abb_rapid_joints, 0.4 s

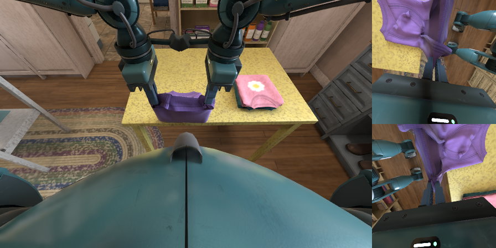R joints 125 27 -116 113 -61 67 163, 377 -64 1000, -2 10 -99, 100 0 -2, 7. L joints 128 31 -120 116 -60 65 159, 376 89 1000, -3 -10 -100, -100 1 2, 7. Torso joints 365. Base. Head 0 56. Camera 100 0 1280, 56 0 -83, 0 -100 0
T_ROB_R: MoveAbsJ [124.6,27.5,-116.0,113.4,-61.2,66.6,163.4], vmax, fine, tool0;
T_ROB_R: g_MoveTo 6.9;
T_ROB_L: MoveAbsJ [128.1,30.9,-120.4,115.7,-59.8,65.2,159.3], vmax, fine, tool0;
T_ROB_L: g_MoveTo 7.3;
Set_torso [364.8];
Set_base [0.0,0.0,0.0];
Set_head [0.1,56.1];

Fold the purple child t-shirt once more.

T_ROB_R: MoveAbsJ [120.2,24.1,-116.5,103.0,-60.1,69.8,156.8], vmax, fine, tool0;
T_ROB_R: g_MoveTo 5.1;
T_ROB_L: MoveAbsJ [123.5,27.2,-120.9,105.5,-58.8,68.6,153.4], vmax, fine, tool0;
T_ROB_L: g_MoveTo 6.1;
Set_base [0.0,0.2,0.0];
